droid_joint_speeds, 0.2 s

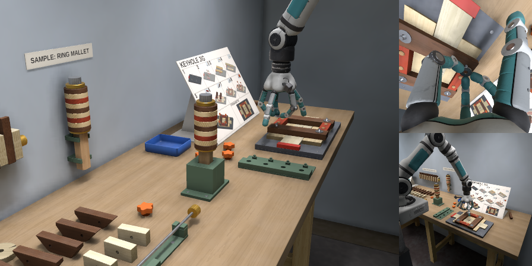R joints 21 37 111 1 32 3, 521 -170 925, -1 1 -100, 91 -42 -1, 19, tips 0 -18 133, 100 -33 139, 10 14 132, -10 14 133, -94 -30 143. Torso joints 777. Base. Camera 182 1109 1309, 42 -85 -32, -90 -44 -1

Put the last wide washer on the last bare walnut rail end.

[0.04, 0.11, -0.12, 0.01, 0.01, -0.06, 0.98, 0.000, 0.000, 0.000, -0.013, 0.008, 0.008, 0.000, 0.000, 0.000, 0.000, 0.000, 0.000, 0.000, 0.000, 0.000, 0.000, 0.000, 0.000, 0.00]
